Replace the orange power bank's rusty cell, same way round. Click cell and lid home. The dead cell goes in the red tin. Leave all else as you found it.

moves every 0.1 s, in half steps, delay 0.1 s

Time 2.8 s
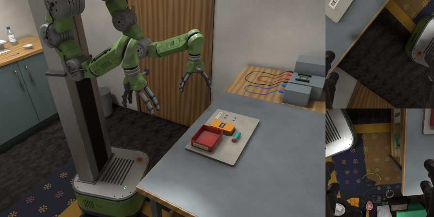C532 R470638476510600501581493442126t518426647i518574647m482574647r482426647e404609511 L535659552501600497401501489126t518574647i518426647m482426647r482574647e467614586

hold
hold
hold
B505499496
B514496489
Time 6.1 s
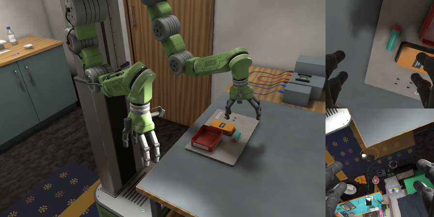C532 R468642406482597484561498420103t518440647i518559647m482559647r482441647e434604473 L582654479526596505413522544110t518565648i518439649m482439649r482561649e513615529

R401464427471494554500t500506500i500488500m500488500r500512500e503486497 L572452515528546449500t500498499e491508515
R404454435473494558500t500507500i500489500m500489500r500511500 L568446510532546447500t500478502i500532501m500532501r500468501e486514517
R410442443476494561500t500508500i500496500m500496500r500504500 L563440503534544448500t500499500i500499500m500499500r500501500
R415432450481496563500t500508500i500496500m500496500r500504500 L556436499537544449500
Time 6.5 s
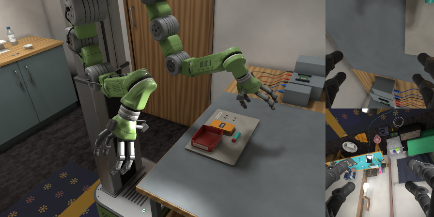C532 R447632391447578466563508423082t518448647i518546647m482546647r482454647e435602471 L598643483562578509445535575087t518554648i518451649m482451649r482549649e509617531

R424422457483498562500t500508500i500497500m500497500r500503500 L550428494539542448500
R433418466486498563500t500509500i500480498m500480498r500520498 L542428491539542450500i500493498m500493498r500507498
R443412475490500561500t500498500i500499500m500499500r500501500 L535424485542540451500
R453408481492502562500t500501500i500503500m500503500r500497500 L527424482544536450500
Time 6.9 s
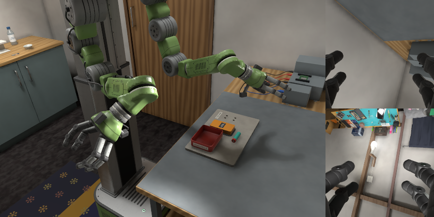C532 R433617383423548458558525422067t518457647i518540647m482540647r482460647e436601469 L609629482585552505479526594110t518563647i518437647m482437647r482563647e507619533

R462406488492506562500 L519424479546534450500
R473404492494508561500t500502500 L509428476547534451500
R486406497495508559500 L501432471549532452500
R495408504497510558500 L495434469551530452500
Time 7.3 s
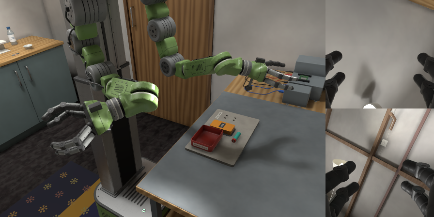C532 R425592381408503460537545419069t518457647i518542647m482542647r482458647e437599467 L614610476598516491511490599111t518564647i518436647m482436647r482564647e503620538

R506410508497512558500 L487440466551528452500
R516412511497514558500 L480446465551528452500
R526418515496516556500 L474454461554526453500
R534422518498518555500 L470460461554524453500
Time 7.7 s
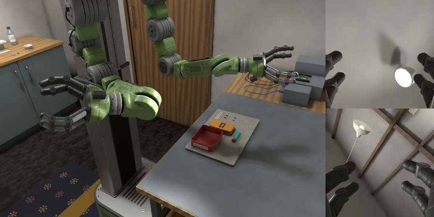C532 R427574383411469468512553416069t518457647i518542647m482542647r482458647e438599465 L612598470596492474519453586111t518564647i518436647m482436647r482564647e501621540

R541428519497520554500 L465472459554522453500
R549436522496522552500e505498496 L462480458554522453500e497504512
R553446523495522548500 L461490460553520455500
R555456522494520546500 L462500462550520461500
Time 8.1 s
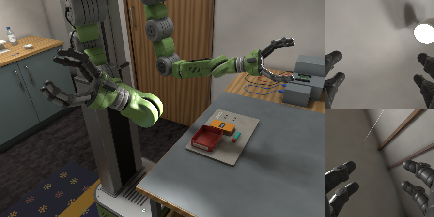C532 R438555389428433482475549416069t518457647i518542647m482542647r482458647e440600462 L604590459582475449506415552111t518564647i518436647m482436646r482564647e499622544

R550466520493516538500 L463506466542516466500
R542478517495514528500 L469504474533514470500
R537484515496514526500 L473508479530512474500
R539484514494512527500 L472510480531512476500
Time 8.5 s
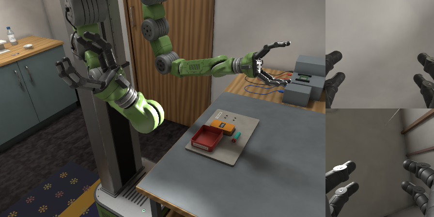C532 R450548393446416493454537419069t518457647i518542647m482542647r482458647e441601461 L597591452570474433488404524111t518564647i518436647m482436646r482564646e498617546

R552484519492516532500 L465522474541514469500
R569486523490520537500 L458532468550518461500
R578494525487522541500 L455540467554522459500
R582500528485522541500 L455548472556524458500
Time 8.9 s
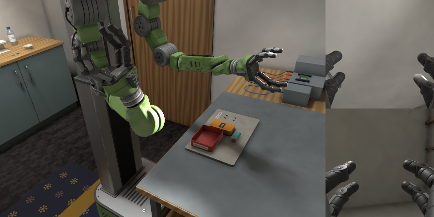C532 R462544398464407502439521424069t518457647i518542647m482542647r482458647e442602459 L591595447558481421468405500111t518564647i518436647m482436646r482564646e497610548

R580508528484522539500 L454556479556526458500
R580514528482520538500 L455562487557526460500
R577524527482518538500 L457566492558528462500
R575530526481518537500 L458570499556530463500
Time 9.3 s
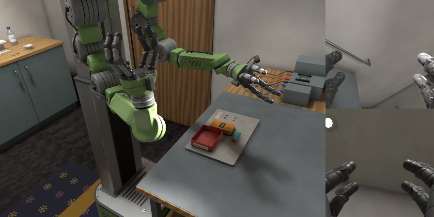C532 R483545405498402519425490435069t518457647i518542647m482542647r482458647e443605457 L580610442537506407435430470111t518564647i518436647m482436646r482564646e496604549

R575538526478518536500 L459576507557532465500
R572544525478514534500 L461576515557534465500
R568550525478512534500 L464576522557536466500
R564556527476510535500 L465578530556538469500
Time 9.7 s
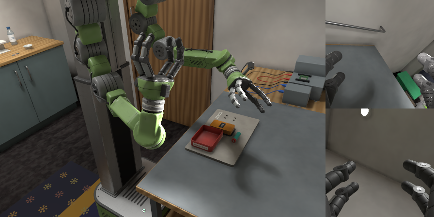C532 R501554412525408532424461448069t518457647i518542647m482542647r482458647e444607455 L571627445521537410413465466111t518564647i518436647m482436646r482564646e497603548

R557560525475508533500e502506504 L467576539555540472500e509476496
R552564525476506530500e504502498 L468574547556540473500e507482497
R548570525476504530500 L470570557556542473500
R543574525476502530500 L475566563557544475500
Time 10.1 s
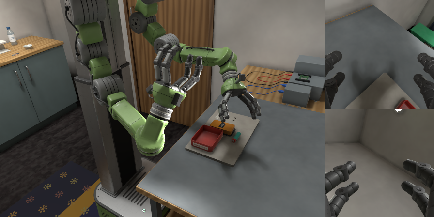C532 R513565417544421543432439459069t518457647i518542647m482542647r482458647e444608454 L565642453509565424402493482111t518564647i518436647m482436646r482564646e498600547

R538574523475500528500 L479558568557546480500
R534578522477498527500 L483554575556546482500
R527586523479494531500 L485546581556546484500
R522594525476492535500 L487540586555548487500
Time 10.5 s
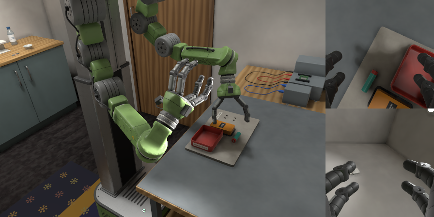C532 R523584424560443556449419473069t518457647i518542647m482542647r482458647e445610452 L560658472501592460403511522111t518564647i518436647m482436646r482564646e500598545

R517608523477488536500 L492534586554546489500
R511614519479484537500 L492530582550540494500
R506602508488486533500 L490524557534524498500
R503578497496490526500 L489522531517510499500
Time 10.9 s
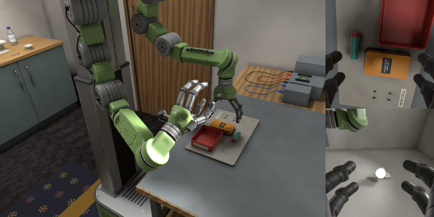C532 R527608429566469569474405482069t518457647i518542647m482542647r482458647e447612448 L559665491500600495416503554111t518564647i518436647m482436646r482564646e501597544

R499544494 L492514512
R497516497 L494506502501500502500
R496504500499500503500
hold
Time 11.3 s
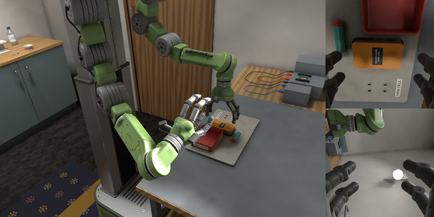C532 R528616428566475571483403482069t518457647i518542647m482542647r482458647e448612447 L558667494500600500417500556111t518564647i518436647m482436646r482564646e500598544

L497500497
hold
hold
R496504495
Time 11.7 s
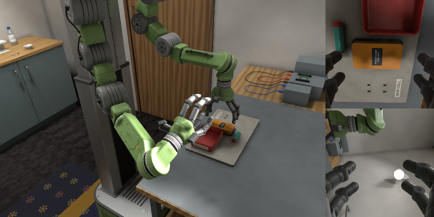C532 R528615429566476571484403482069t518457647i518542647m482542647r482458647e448612447 L558667494500600500417500556111t518564647i518436646m482436646r482564646e500598544

R495504493 L495502498
R494504496
R495504498
L497500499
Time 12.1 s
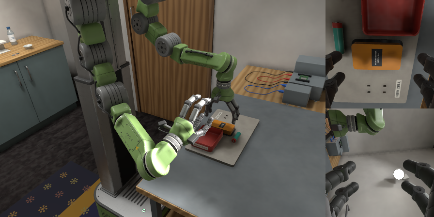C532 R527616428566476571484403482069t518457647i518542647m482542647r482458647e448612446 L558667494500600500417500556111t518564647i518436646m482436646r482564646e500598544

hold
L499506498t500499500i500501500m500501500r500499500
L502526499i500502500m500502500r500498500
L504546500502500499500t500499500
L504554500
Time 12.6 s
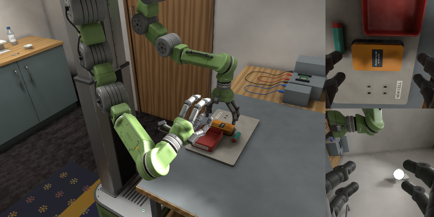C532 R527616428566476571484403482069t518457647i518542647m482542647r482458647e448612446 L558671494499600500417500556109t518563647i518438647m482437646r482563646e501599544

L504552500
L500540500499498498500
L497524499
L496512500
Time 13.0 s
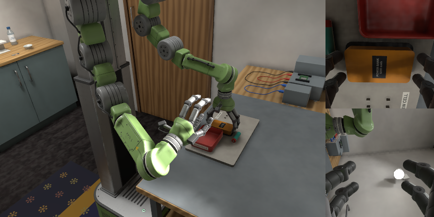C532 R527616428566476571484403482069t518457647i518542647m482542647r482458647e448612446 L560680494500600500417500555108t518563647i518438646m482438646r482562646e502602543

hold
hold
Li500501500m500501500r500499500
Lt500496500i500505500m500505500r500495500
Li500505500m500505500r500495500
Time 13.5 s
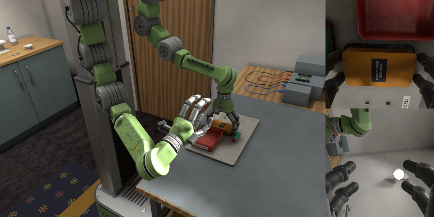C532 R527616428566476571484403482069t518457647i518542647m482542647r482458647e448612446 L559681494500600500416500555108t518562647i518439646m482439646r482561646e502602543

Lt500496500i500505500m500505500r500495500
Lt500497500i500500501m500500501r500499500
Lt500499500i500504501m500504501r500496501
Lt500476501i500540498m500540498r500461498
Lt500454493i500569481m500569481r500433482
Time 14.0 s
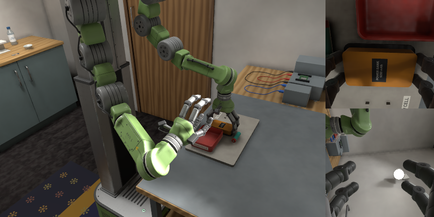C532 R527616428566476571484403482069t518457647i518542647m482542647r482458647e448612446 L559681494500600500416500555100t518558647i518442647m482441647r482557647e502602543

Lt500442485i500580466m500581466r500420466
hold
hold
hold
hold
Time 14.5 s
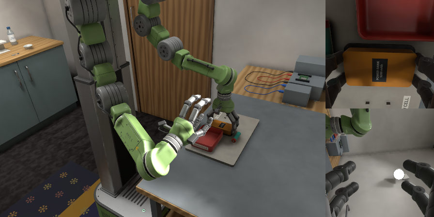C532 R527616428566476571484403482069t518457647i518542647m482542647r482458647e448612446 L559681494500600500416500555095t518555647i518444647m482444647r482555647e502602543

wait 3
L498502501
hold
hold
L499470498498500496500
L499436492494500496500
L491406474480492509500
L481392456465484526500
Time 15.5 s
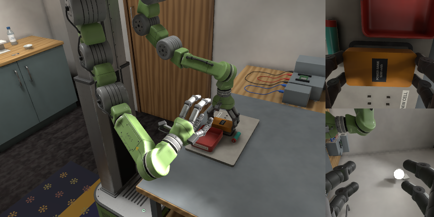C532 R528616428566476571484403482069t518457647i518542647m482542647r482458647e448612446 L559672492501600496416503554095t518555647i518444647m482444647r482555647e500599545

L481390436452482536500
L484394418444484542500
L487394405439492546500
L486392397436498543500
